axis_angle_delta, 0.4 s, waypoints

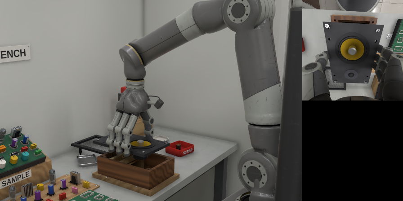R 510 18 925, 0 1 -100, -12 99 1, 133, tips 0 -81 177, 30 76 179, 0 76 179, -30 76 179. Base. Camera -342 869 1341, 66 -72 -23, -74 -68 1

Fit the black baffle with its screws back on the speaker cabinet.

position: 0.0 -0.1 -2.2; rotation: -0.57 0.46 0.68 0.5; gripper: 11.9; thumb: 0.0 4.8 0.1; index: 0.0 -2.5 0.3; middle: 0.0 -2.6 0.2; ring: 0.0 -2.3 0.3
base: 0.0 0.0 0.0
